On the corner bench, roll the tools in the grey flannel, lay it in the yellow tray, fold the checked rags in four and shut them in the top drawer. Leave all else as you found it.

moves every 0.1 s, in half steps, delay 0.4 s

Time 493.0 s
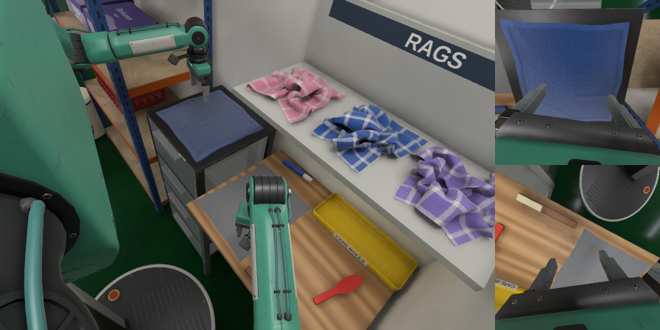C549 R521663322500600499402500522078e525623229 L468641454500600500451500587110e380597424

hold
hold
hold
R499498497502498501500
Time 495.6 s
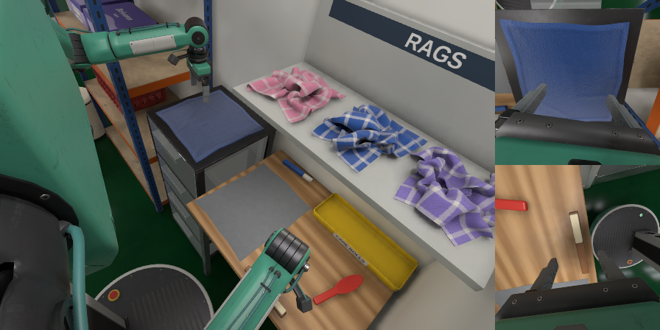C549 R532677297500600501423500436074e475638225 L468641454500600500451500587110e380597424

hold
hold
hold
R499498497
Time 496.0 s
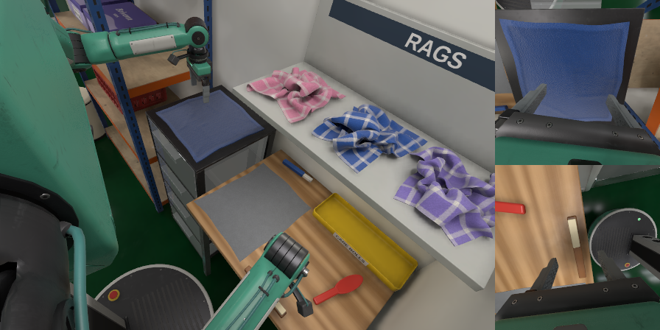C549 R532678295500600500424500435074e473638225 L468641454500600500451500587110e380597424

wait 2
R499500497500500500492
R498510499
R498522499
R496532500500500500492
R496540502
R496544502500500500492
R497542501
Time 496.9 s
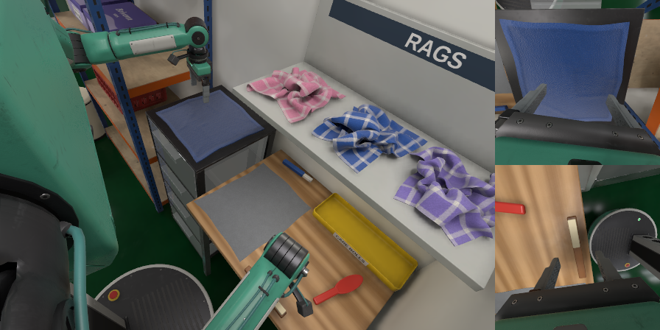C549 R532678295500600500424500435066e473638225 L468641454500600500451500587110e380597424

R498532499502500501494
R499522497
R499512497
hold
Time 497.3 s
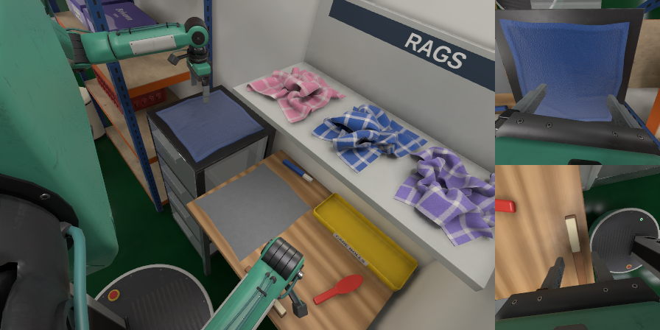C549 R532687296500600499424500435050e472638225 L468641454500600500451500587110e380597424

hold
R499498497501500498492
hold
R499498497500500500492
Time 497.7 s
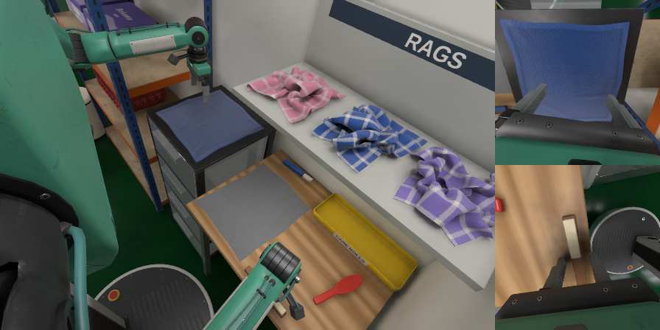C549 R531692296499600500424499435044e472638224 L468641454500600500451500587110e380597424

hold
R499498497500500500492
R499500497e496502507
R499500497500500500492
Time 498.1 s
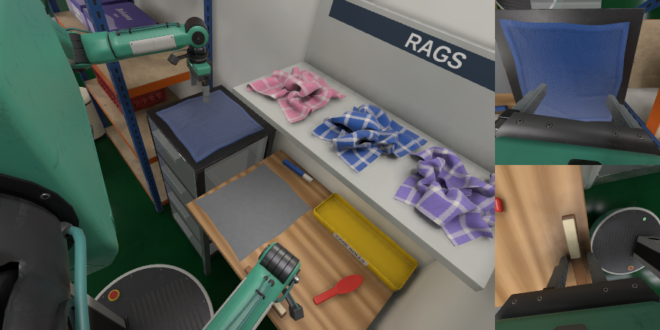C549 R531692296500600500424500435036e472638224 L468641454500600500451500587110e380597424

hold
R501500498500500500492
hold
hold
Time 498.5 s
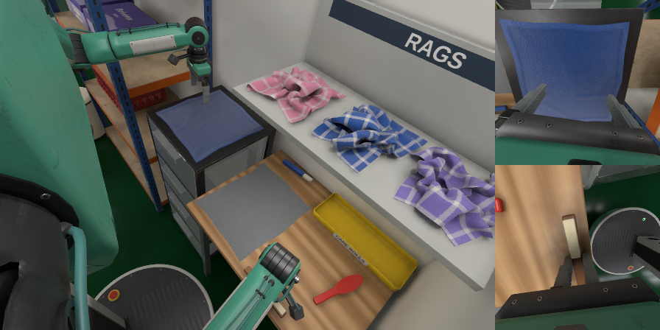C549 R531692296500600500424500435020e472638224 L468641454500600500451500587110e380597424

hold
Re517498487
R498498499e548492465
Re573486449
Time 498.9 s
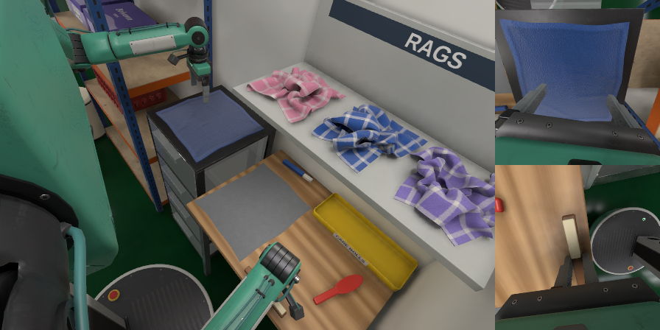C549 R531692296500600500424500435019e471638225 L468641454500600500451500587110e380597424

Re582482448
Re584478453
Re585472459
R501498498e584468465
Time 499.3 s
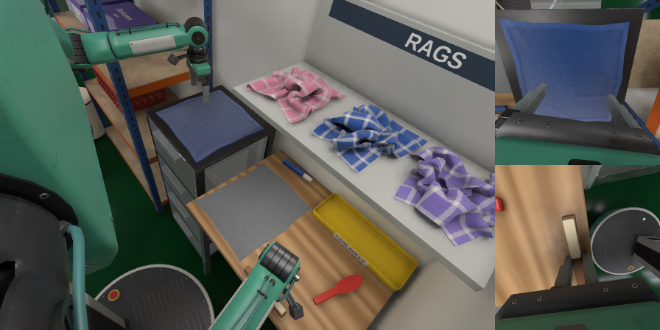C549 R531692296500600500424500435019e476637222 L468641454500600500451500587110e380597424

Re586466470
Re585464477
Re582462482
R502500497
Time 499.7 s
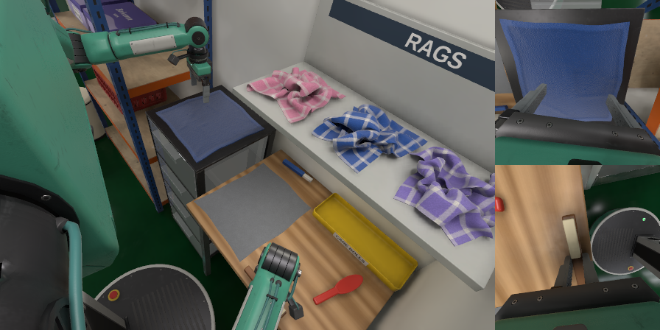C549 R531692296500600499424500435019e492633212 L468641454500600500451500587110e380597424

hold
hold
hold
hold
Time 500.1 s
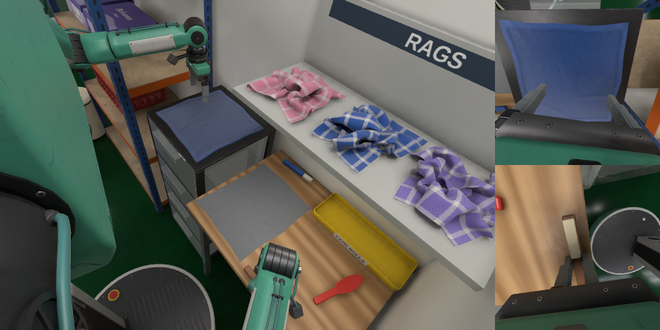C549 R531692296500600500424500435019e504628208 L468641454500600500451500587110e380597424

hold
Re478510510
Re451522518
R498500499e435528525
Re432526530
Re451518525
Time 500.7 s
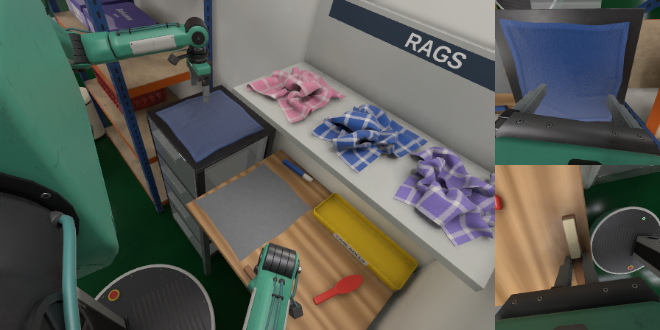C549 R531692296500600500424500435019e503628208 L468641454500600500451500587110e380597424

hold
hold
R499496497 L499498493500502500497
R498482499 L491500474501508498500
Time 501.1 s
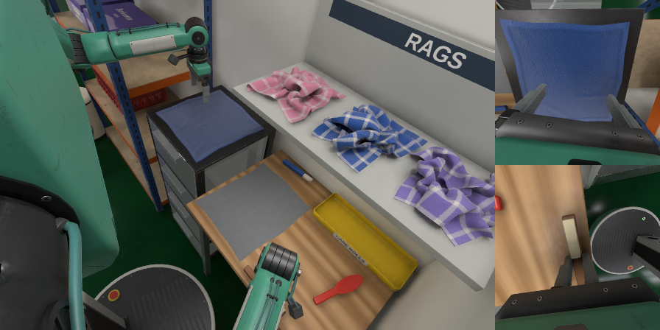C549 R531692296500600500424500435019e492633212 L468641454500600500451500587110e380597424

R497466501 L482504455504516498496
R499458502 L471506430505524498500
R499458502 L467508417506530497495
R499474502 L464510409505532496500
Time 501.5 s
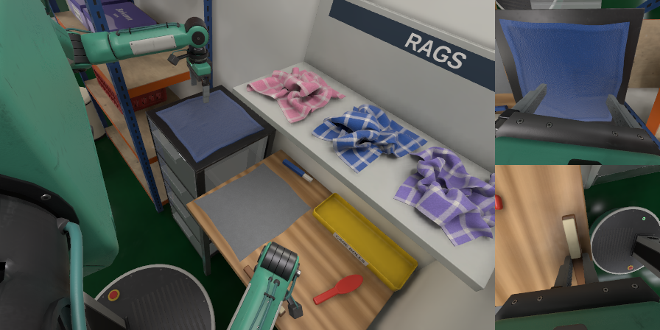C549 R531692296500600500424500435019e489634213 L468641454500600500451500587107e380597424

R500490500 L466512410505532496495
L468510411505534496500
L471510410505534496495
L481510411505534498500
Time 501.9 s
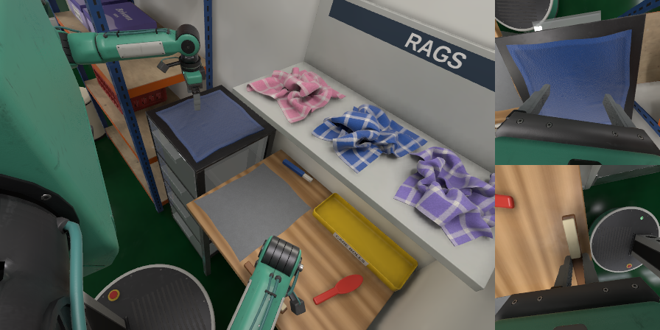C549 R530684297500600500424500435019e490634213 L463643441502600503465498594098e371595422

L496510413505532498496
L519508419504534500500e519532490
L533508422504534500496
L543508423504534500500
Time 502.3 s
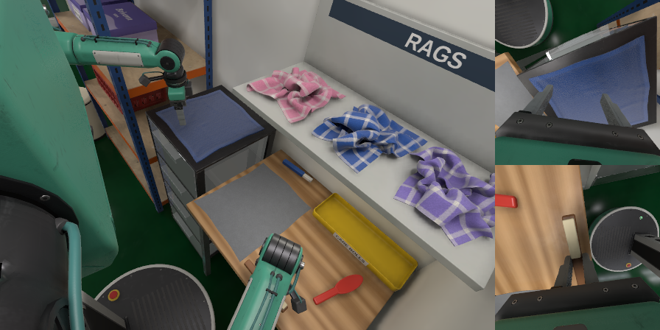C549 R531683297500600500424500435019e490634214 L457645423507600506489495599088e360591418

L548508424504534500495
L548508424506536501500
L548510424506536501496
L548510424503534502500
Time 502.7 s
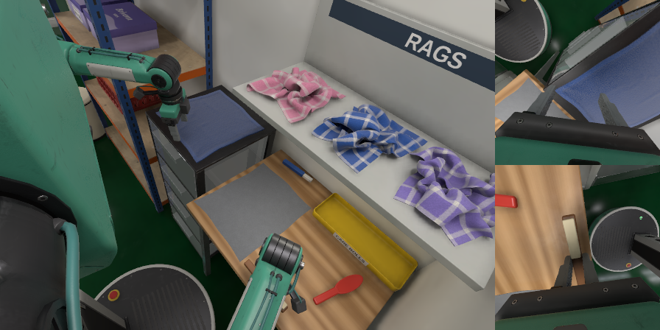C549 R531683297500600500424500435019e490634214 L459648406508599508513491599080e363596416

L547508425503534502496
L547508425504534500500
L548508424506534501495
L546508423506534501500
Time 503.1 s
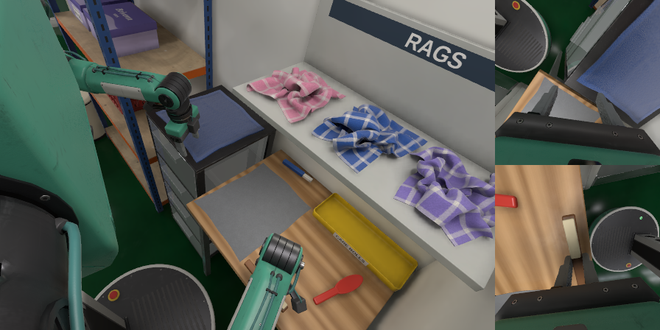C549 R531683297500600500424500435019e490634214 L469650391510599510538487592071e376607413

L546508427504534500500
L535506442503528499500
L524504458503520499500
L510502478
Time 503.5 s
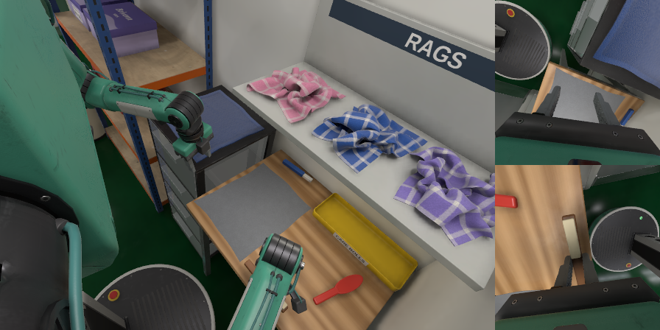C549 R531683297500600500424500435019e490634214 L480652375511599511559484579062e391617408

hold
hold
L498498499
hold
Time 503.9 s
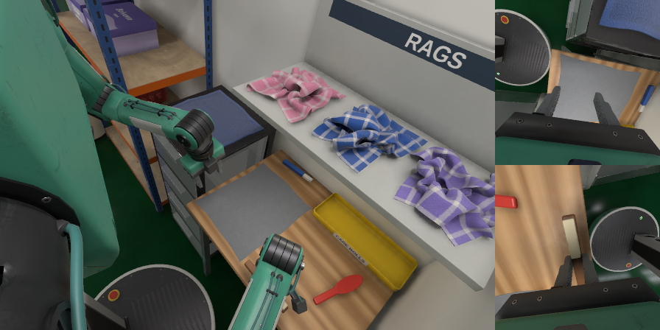C549 R531683297500600500424500435019e490634214 L488654363513598512574482565062e403622404

hold
hold
L498498496
hold
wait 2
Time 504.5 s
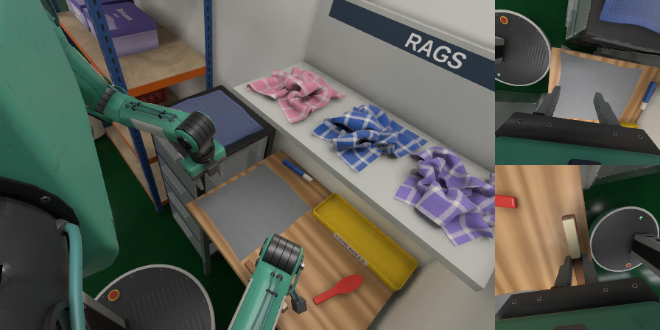C549 R531683297500600500424500435019e490634214 L488654362513598512574482565062e404622403

B500504499
B500515499
B500531500
B501546500
B501555500
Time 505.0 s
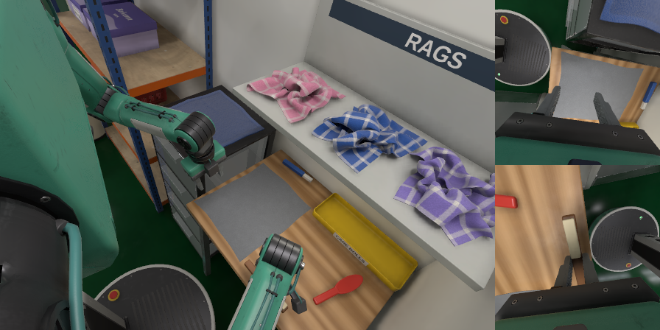C549 R531683297500600500424500435019e490634214 L488654362513598512574482565062e404622403

B501557500
B501552500
L502496492 B501542500
B500528500
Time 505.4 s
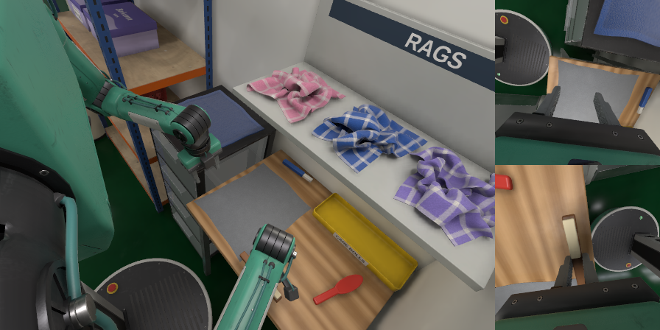C549 R526684306500600500424500435019e485634224 L483654371513598512574482564062e399622413

hold
hold
hold
hold
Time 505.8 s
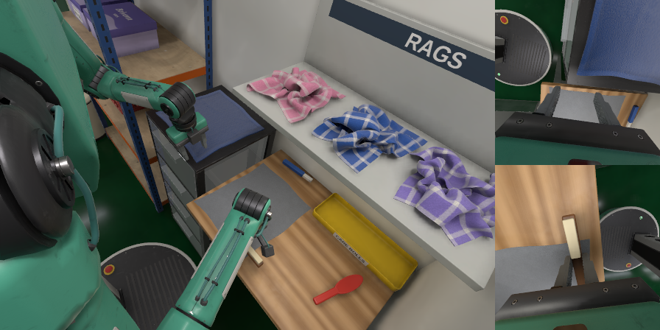C549 R514683327500600499424500435019e475634242 L472654392514598511574482564062e389622432

hold
hold
hold
hold
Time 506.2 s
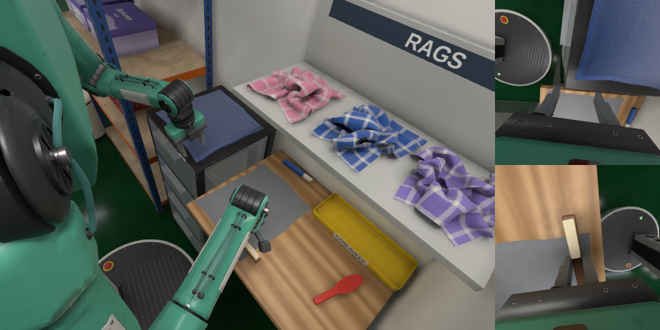C549 R514684328500600500424500435019e473634245 L471654393513598512574482564062e388622434

R502498501
R508498518
R515498538
R524500559
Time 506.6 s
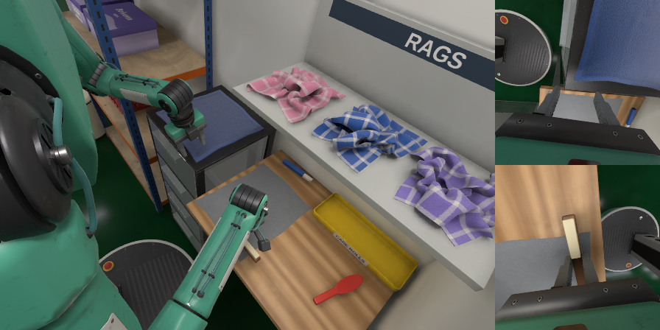C549 R513683329500600500424500435019e473634245 L471654394513598512574482564062e387622435

R532500573
R534498579
R534498579
R534498579
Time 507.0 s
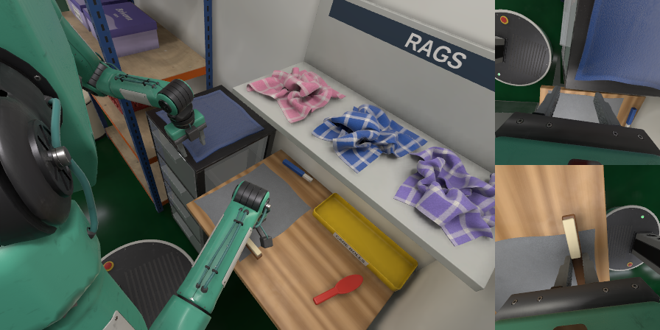C549 R515683332500600500424500435019e475634249 L471654393513598512574482564062e387622435

R534498579
R535498577
R534500574e525486581
R531512568
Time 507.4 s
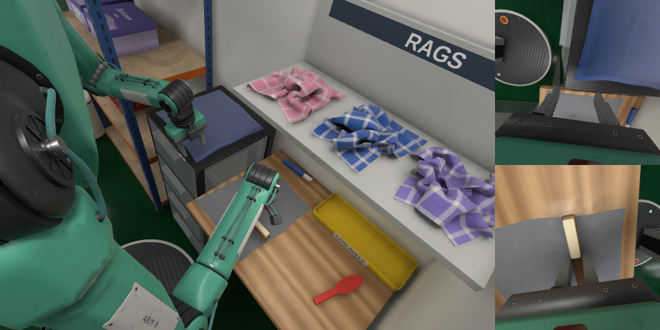C549 R522684348500600499424499435019e482635265 L471654393513598512574482564062e387622435

R524524555
R515532534
R506532515503500499500
R501520503
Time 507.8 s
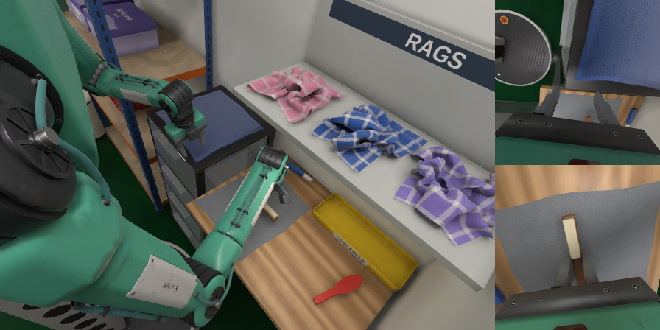C549 R530684365500600499424499435019e488632282 L471654393513598512574482564062e387622435

R498506499503500499515
R499500497500500500500
hold
hold
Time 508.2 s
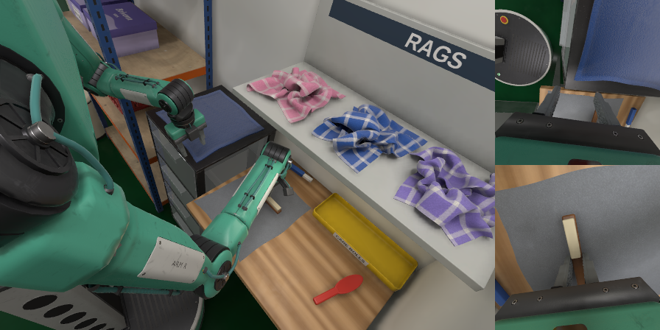C549 R533689373500600499424499435019e491630291 L471654393513598512574482564062e387622435

hold
hold
R498480499 L514502483500500500496
R500462500 L530506467500500500493
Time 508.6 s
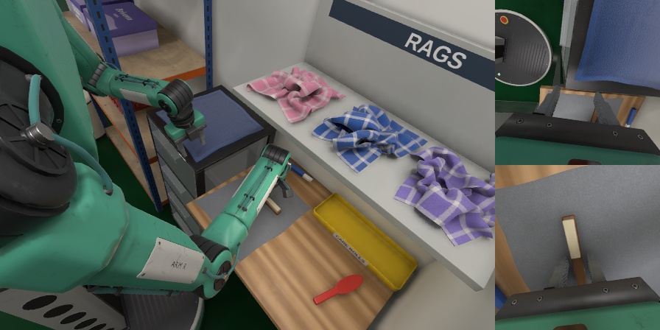C549 R533691373500600500424500435034e491630291 L471654393513598512574482564062e387622435

R502454501 L548510451
R500458500 L558512443500500500497
R500472500 L562514439
L559514441
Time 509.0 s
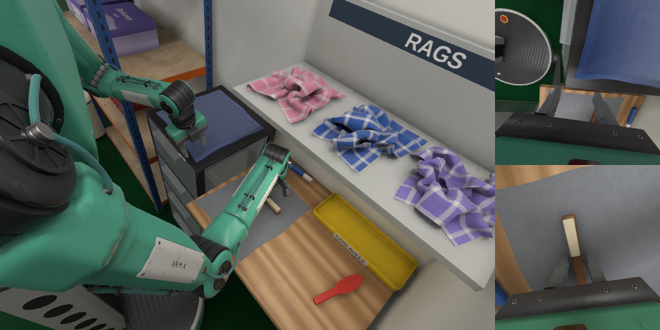C549 R533690373500600500424500435034e491630290 L472654392513598512574482564058e388623434

L545510452
L530506467
L514502483
L504500493
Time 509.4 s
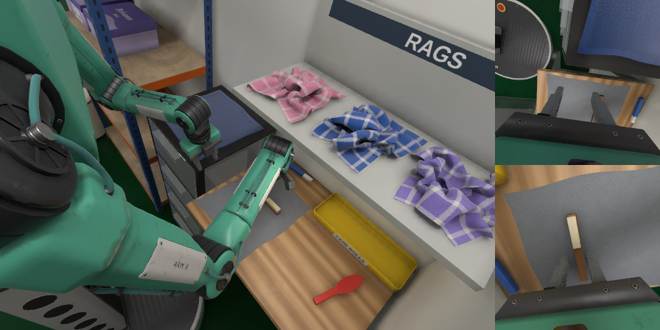C549 R534682374500600500424500435034e492630290 L483657382513598512574483564052e402628425

hold
hold
hold
hold
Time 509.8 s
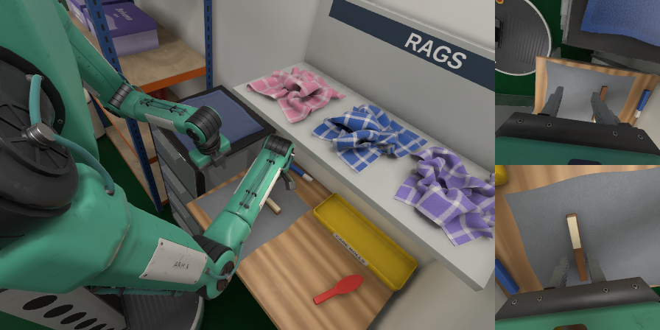C549 R534682374500600500424500435034e492630290 L491659374513598512574483565052e409630418

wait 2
L497502501
R498496499e499506502 L497508501e500508500
Re501516503 L498516499e503518499
Re503524502 L498524499e503526499
Re506530501 L498530499e503532499
Re508534502 L498534499e503536499
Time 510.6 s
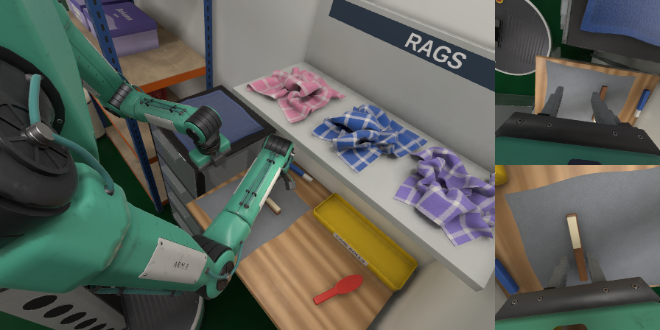C549 R534682374500600500424500435034e492630291 L491659374513598511574483564052e409630419

Re508536502 L499536497e504538500
Re507534504 L499534497e504538500
Re507532504 L498532499e503534499
R498500499e507526504 L498528499e502530501
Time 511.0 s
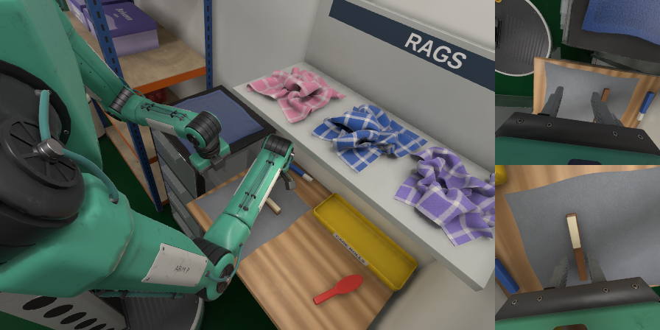C549 R534682374500600500424500435034e492634291 L491664375513598511574483564052e409634418

Re505520503 L498522499e502522501
L498514499e503514499
hold
hold
